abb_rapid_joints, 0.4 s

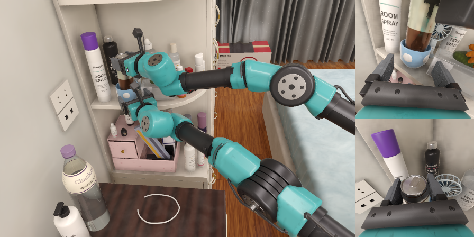R joints -2 60 44 -130 23 -67, 1007 -253 1205, 96 -25 -8, -25 -97 0, 55. L joints -26 85 25 -44 -12 25, 960 -217 1079, 81 -58 1, -58 -81 -1, 88. Camera 435 445 1575, 38 -71 -59, -90 -42 -7
T_ROB_R: MoveAbsJ [-2.2,60.1,44.4,-130.2,23.2,-66.9], vmax, fine, tool0;
T_ROB_R: g_MoveTo 55.2;
T_ROB_L: MoveAbsJ [-25.6,85.4,24.6,-44.5,-12.1,25.3], vmax, fine, tool0;
T_ROB_L: g_MoveTo 88.0;

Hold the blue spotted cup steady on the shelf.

T_ROB_R: MoveAbsJ [-3.1,56.8,51.5,-131.8,25.8,-64.3], vmax, fine, tool0;
T_ROB_R: g_MoveTo 45.3;
T_ROB_L: MoveAbsJ [-25.4,86.4,22.7,-46.9,-12.0,27.7], vmax, fine, tool0;
